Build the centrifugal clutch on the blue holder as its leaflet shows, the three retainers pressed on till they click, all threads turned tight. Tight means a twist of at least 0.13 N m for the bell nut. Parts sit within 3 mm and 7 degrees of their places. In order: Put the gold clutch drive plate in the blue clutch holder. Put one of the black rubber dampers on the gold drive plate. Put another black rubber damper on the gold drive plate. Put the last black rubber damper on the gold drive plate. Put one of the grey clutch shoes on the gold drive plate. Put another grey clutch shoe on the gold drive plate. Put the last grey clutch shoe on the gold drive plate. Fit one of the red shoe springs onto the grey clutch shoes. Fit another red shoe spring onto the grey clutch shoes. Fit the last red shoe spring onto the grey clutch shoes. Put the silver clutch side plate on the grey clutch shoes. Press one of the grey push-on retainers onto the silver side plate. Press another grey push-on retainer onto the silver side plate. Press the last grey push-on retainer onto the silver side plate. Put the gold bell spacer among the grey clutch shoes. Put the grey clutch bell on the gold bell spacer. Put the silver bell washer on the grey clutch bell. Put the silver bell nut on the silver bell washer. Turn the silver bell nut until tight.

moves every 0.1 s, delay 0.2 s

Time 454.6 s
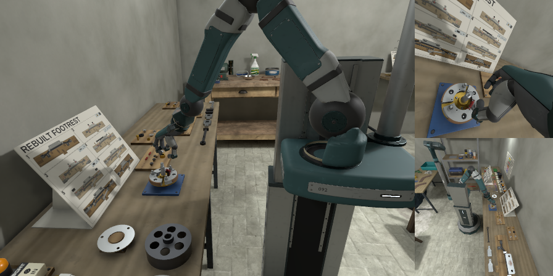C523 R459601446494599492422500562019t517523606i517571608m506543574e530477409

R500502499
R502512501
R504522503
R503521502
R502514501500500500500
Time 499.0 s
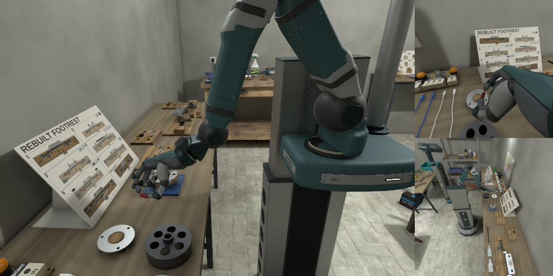C523 R457591381459573445420500560014t517526607i518566608m506544567e536473401

B430500500
B434500500
B438500500
B443500501
B448500501
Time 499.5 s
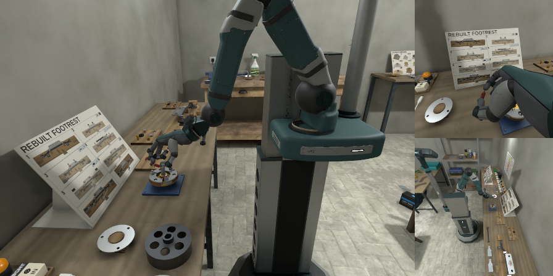C523 R458591418459573445420500560014t517526607i518566608m506544567e537473438

B454500500
Rt500501500m500500501 B462500500
B470500500
B479500500
B488500500
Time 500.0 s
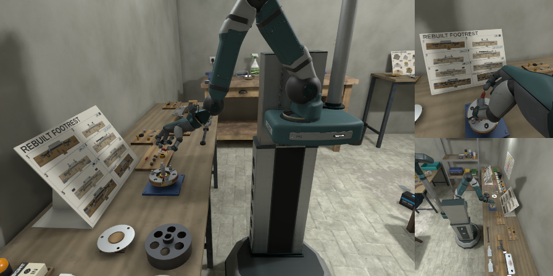C523 R459591443460573445420500560014t517526607i518566608m506544567e538473461

hold
hold
hold
hold
hold
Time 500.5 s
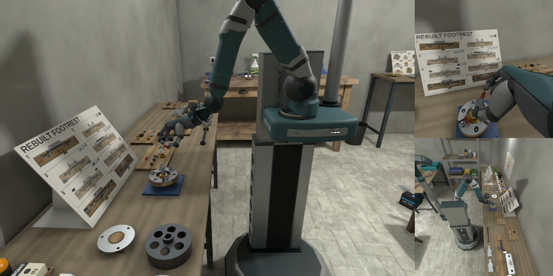C523 R459591447460573445420500559014t517526607i518566608m506544568e538473464

hold
R500509499
R500519499499500501500
R499527498498501501500
R499532497498501501500
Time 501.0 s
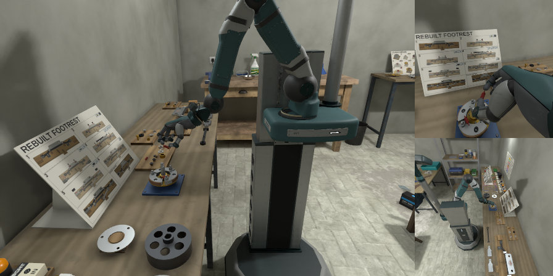C523 R459592447460573445420500560014t517526607i518566608m506544568e537474464

R500531498
R501526499499501501500
R500519499
R500514499
R501508500499500500500
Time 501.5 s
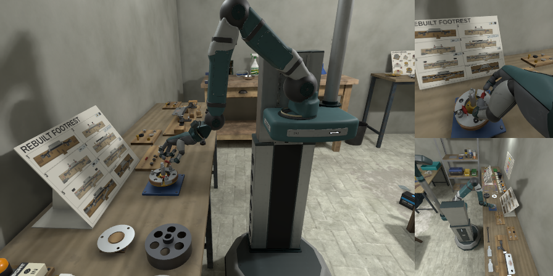C523 R459607446458571444420501560014t517526607i518566608m506544568e523486462

hold
R500500500500500500500
hold
hold
hold
hold
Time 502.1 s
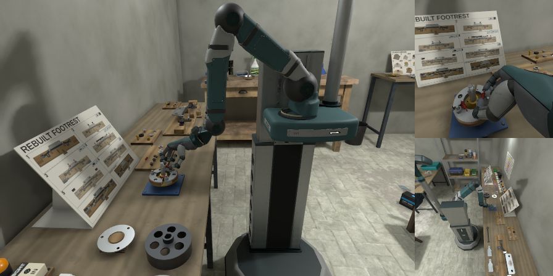C523 R459611445457570443420501561014t517526607i518566608m506544568e519489461

hold
hold
R500500499t499502498
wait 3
R500502500500500501500
R501503499
R501504499
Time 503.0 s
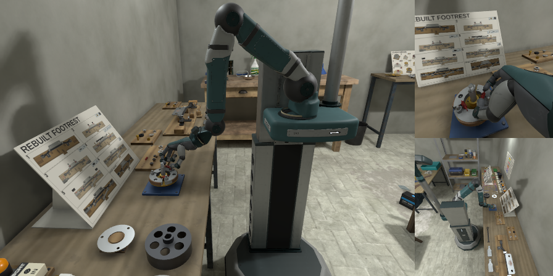C523 R459611445457570443420501561014t517526607i518566608m506544568e519490461

R500503500
hold
hold
hold
hold
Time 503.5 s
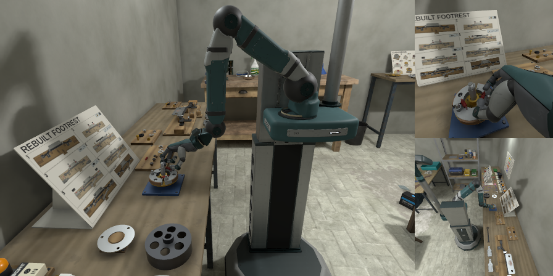C523 R459613445457570443420500560014t517526607i518566608m506544568e518491461

hold
R501500500
R501500501
R501500501
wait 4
R500501500
hold
R499501500
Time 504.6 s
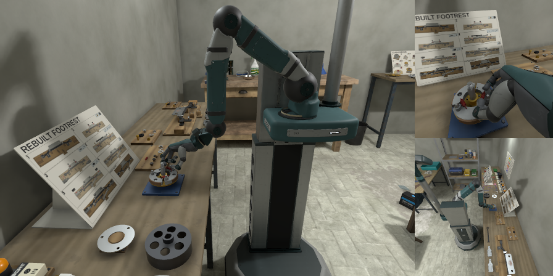C523 R460613445457570443420500561014t517526607i518566608m506544568e518491461

hold
R500500500
hold
Rt501502498i500497499
hold
hold
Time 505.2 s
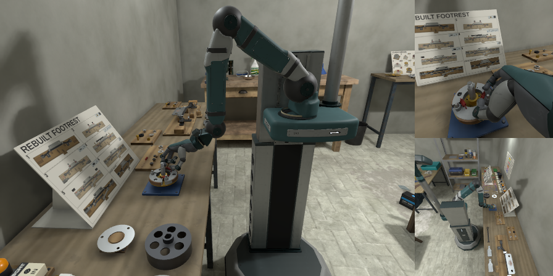C523 R459613445457570443420500561014t517526607i518566608m506544568e518491461

hold
R500501500
hold
hold
hold
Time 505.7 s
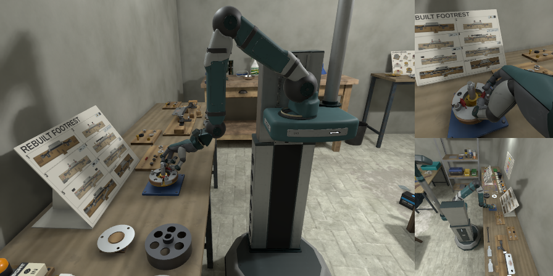C523 R459613445457570443420500561014t518526606i517567608m506544568e517491461

hold
R500501500
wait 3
R501500500
R501501500
hold
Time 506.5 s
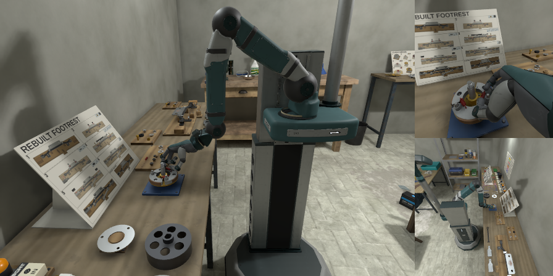C523 R459614445457570443420500561014t518526606i517567608m506544568e517492461

Rt499501499i501496498
hold
hold
hold
R500501500
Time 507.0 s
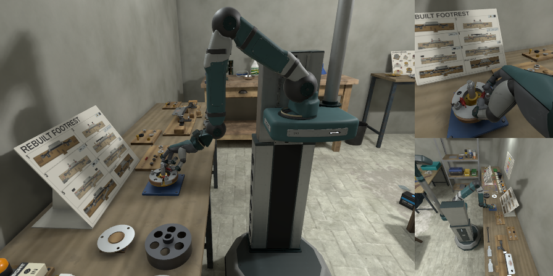C523 R460614445457570443420500561014t518526606i518566608m506544568e517492461

hold
hold
hold
Rt499501500i500498500
Rt501500500i500499500
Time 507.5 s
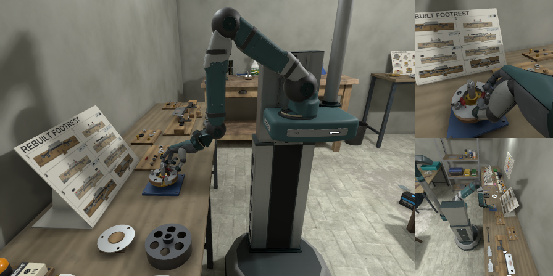C523 R459614445457570443420500561014t518526606i518566608m506544568e517492461

Rt500498500i500502500
Rt500496501i500504500
Rt499497500
Ri499503500m500499503
Rm500499505
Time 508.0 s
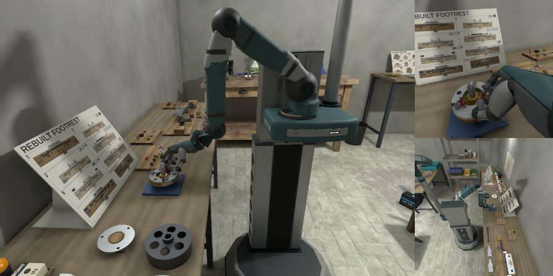C523 R460614445457570443420500561019t517523607i517570609m506544568e517492461

Ri500500499
Ri500500499m500500503
Rm500500502
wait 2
R500487497502498501500
R500474492505495501500
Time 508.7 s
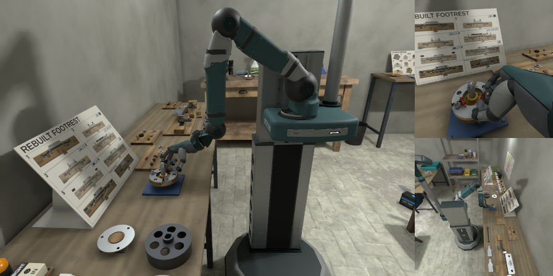C523 R460614445457570443420500561019t517523606i517571608m506543574e517492461

R500462485510490501500
R501457478515485502500
R501458471519480503500
R501465466522477504500
R501479462524474505500
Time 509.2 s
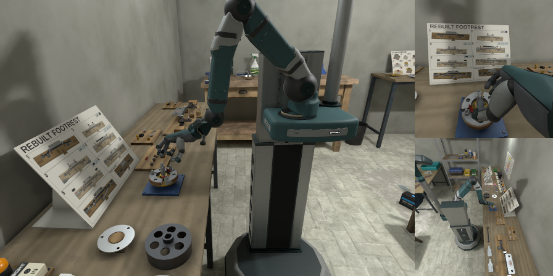C523 R460598438464578449411488544019t517523606i517571608m506543574e534477459

R501492459525473506500
R502498458525473506500
R503499459525473507500
R504500459524473509500
R504501458524472510500
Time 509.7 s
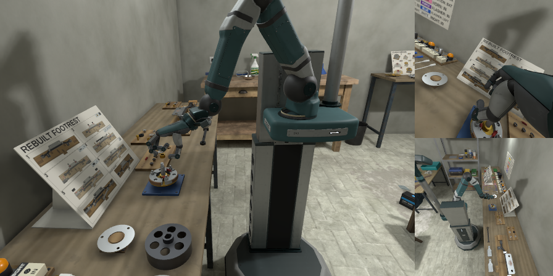C523 R461591420474593475405470488019t517523606i517571608m506543574e541473452

R504501458524472511500
R505500458523473511500
R506501459522473512500
R506501459522473513500
R506501460522473514500
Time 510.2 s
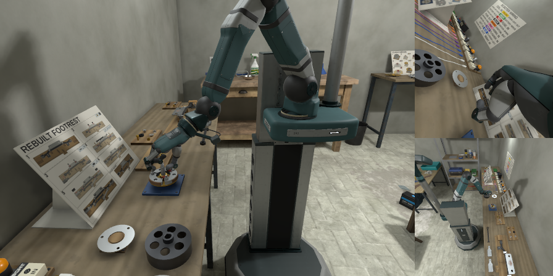C523 R462591401462593499429471436019t517523606i517571608m506543574e541475445

R506501461521474514500
R506502466518477513500
R505501472515482511500
R503501481510487508500
R503501487506492505500
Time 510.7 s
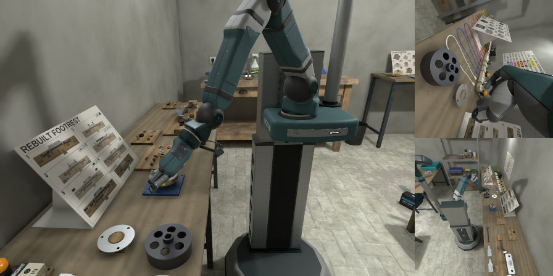C523 R464591381436576510477493403019t517523606i517571608m506543574e542478435

R502500493503496503500
hold
R501500499500500500500
hold
R500500500
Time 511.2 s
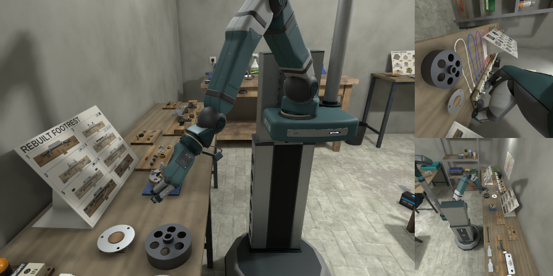C523 R465591376430571508488500401019t517523606i517571608m506543574e542479433

B496500500
B489500500
B482500500
B475500499
B467500498
B460500498
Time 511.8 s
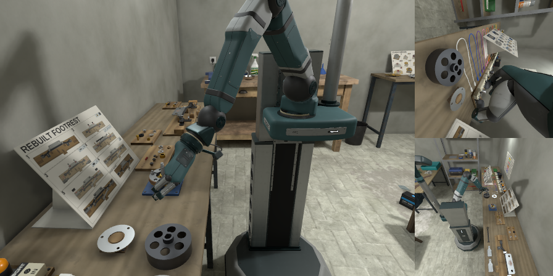C523 R465591380430571509488500401019t517523606i517571608m506543574e542479438

B454500498
B448500498
B443500497
B439500497
B435500497
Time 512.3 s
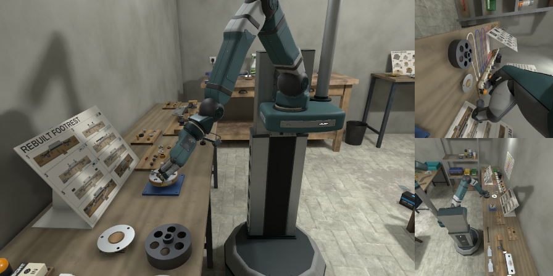C523 R465591406430571509487500401019t517523606i517571608m506543574e542479467

B432500497
B430500496
B428500496
B427500496
B427501496
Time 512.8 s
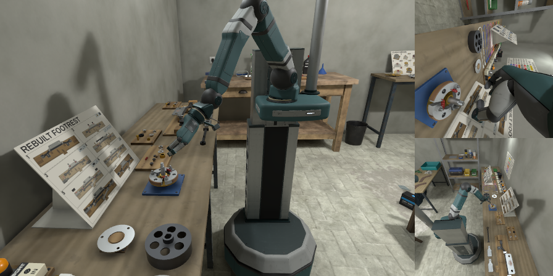C523 R465591444430571510486500401019t517523606i517571608m506543574e543479504

B428501496
B430500498
B433500499
B436500497
B440500497
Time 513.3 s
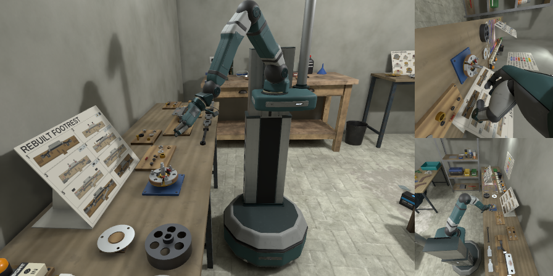C523 R466591484430571511485500401019t517523606i517571608m506543574e545479543

B445500497
B451500497
B457500498
B463500498
B470500498
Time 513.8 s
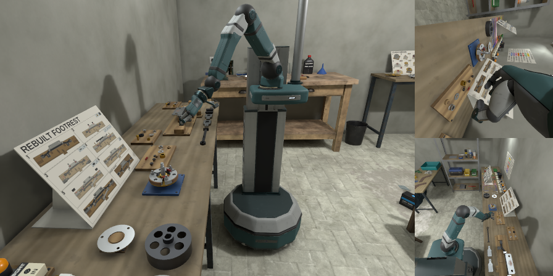C523 R467591515430571511484500401019t517523606i517571608m506543574e546479571

B477500499
B484500500
B492500500
B498500497
B499500489
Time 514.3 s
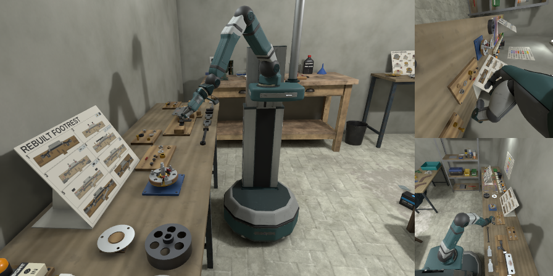C523 R468591529430571512483500401019t517523606i517571608m506543574e547479583

B498500477
R499499502 B497500465
B497500454
B496500445
R500500500 B495501438
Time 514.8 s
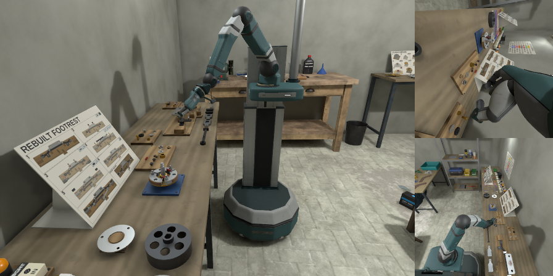C523 R460591540431571517475500403019t517523606i517571608m506543574e543479589

R500500501 B494501431
R500500501 B494501426
B493501423
R500500500 B493501421
R500500501 B493501422
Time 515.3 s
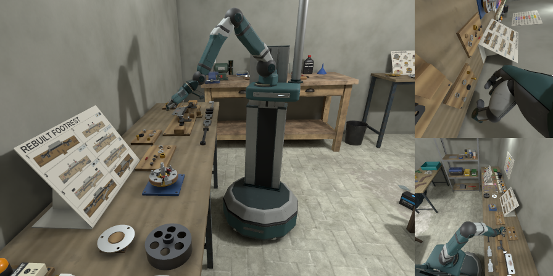C523 R442591579438571534452500412019t517523606i517571608m506543574e534479606

B494501424
B494501428
B494501433
B495501441
B496501449
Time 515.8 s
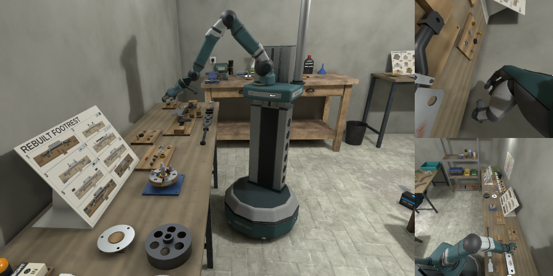C523 R434591627450571550429500429019t517523606i517571608m506543574e530479626

R500500499 B497500459
B497500469
B498500481
B500500492
R500500498
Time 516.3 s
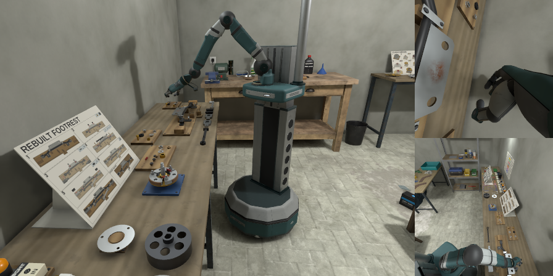C523 R436591654459571557419500442019t517523606i517571608m506543574e531479636

hold
hold
hold
R499499487500498500500
R498499473500495500500
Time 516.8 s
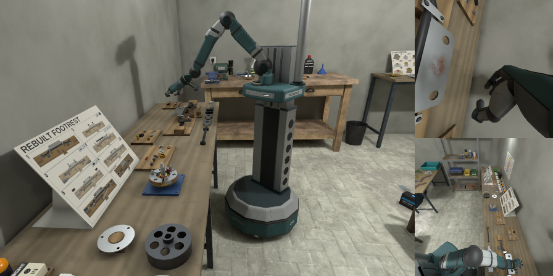C523 R436591654459571558419500442019t517523606i517571608m506543574e530479636

R498498461500492500500
R497497453500491500500
R497497449500490500500
R497497448500490500500
R497497447499490500500
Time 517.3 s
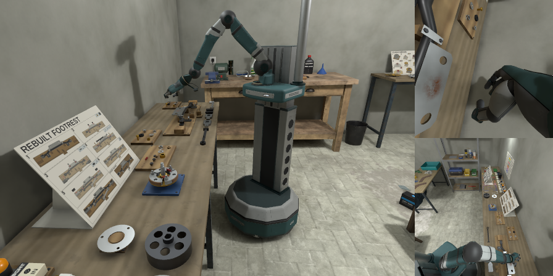C523 R435590639453571553425500434019t517523606i517571608m506543574e531478630

R497497447499490500500
R497498448499490499500
R497498448500491499500
R497498447499491500500
R498498447499491500500
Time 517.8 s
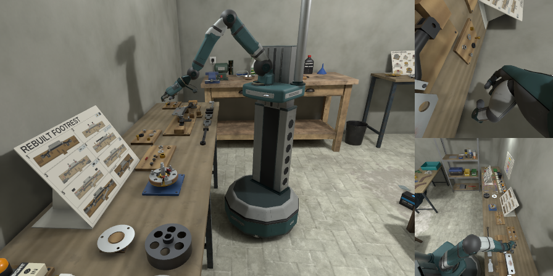C523 R433588609444571543439500421019t517523606i517571608m506543574e531479619

R498499447500491500500
R497500447500491500500
R497500447500491500500
R498500447500492500500
R498499448499492500500
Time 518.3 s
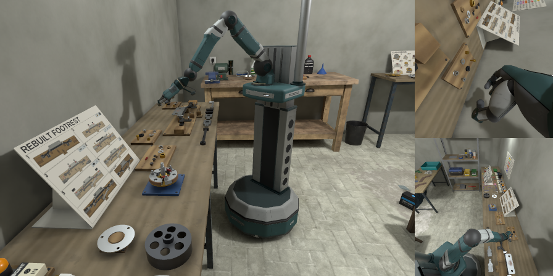C523 R431588581438571533453500412019t517523606i517571608m506543574e530482609

R498500448499492500500
R497502447500492500500
R498506448500492500500
R498511449499493500500
R498515450499494500500
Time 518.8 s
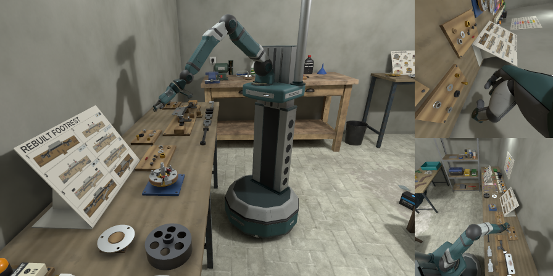C523 R430588554434572523467501406019t517523606i517571608m506543574e528489598

R498519452500494500500
R498522453500494500500
R499523453499494500500
R499523453499495500500
R498524454500495500500
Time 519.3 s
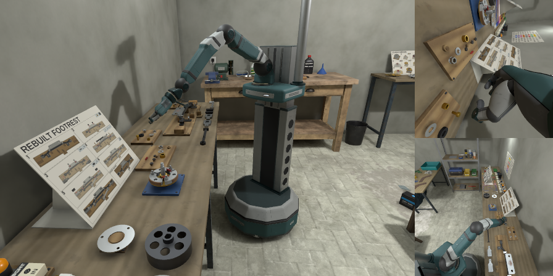C523 R428598528433572516478501402019t517523606i517571608m506543574e523503586

R498524454500495501500
R498524453499495501500
R498523455499495500500
R499520461500496500500
R499516469500497500500
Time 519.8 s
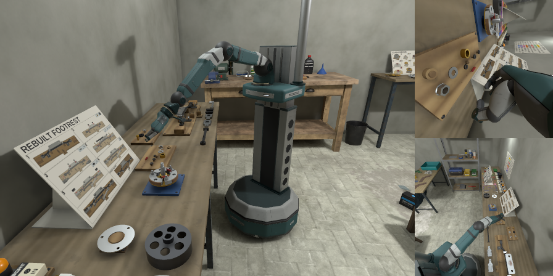C523 R427611503432572509487500401019t517523606i517571608m506543574e521526575

R499510478499498501500
R500507485
R500503492
R501501497
R500499499500500500500
